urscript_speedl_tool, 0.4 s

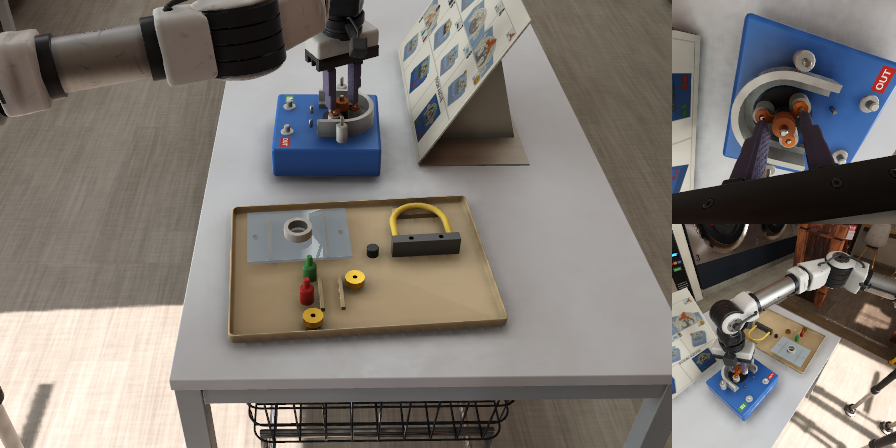R 12 647 1103, 1 100 -1, -87 0 -49, 32. Base. Camera 750, 0 64 77, 100 0 0

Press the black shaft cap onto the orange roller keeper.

speedl(in_tool([0.009, 0.004, -0.039, 0.00, 0.00, 0.00]), a=5)
rq_move(182)
set_base([0.000, 0.000, 0.000])
